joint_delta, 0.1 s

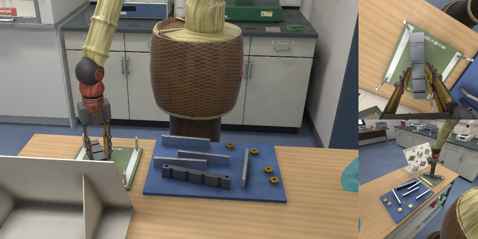R joints 107 46 30 72 0 31 -59, -155 -619 58, 0 0 -100, 74 67 0, 40. Torso joints 421. Base. Camera 407 -1542 749, -26 84 -48, 95 30 0

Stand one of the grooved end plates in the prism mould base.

R504492496502501510581461 B500500500
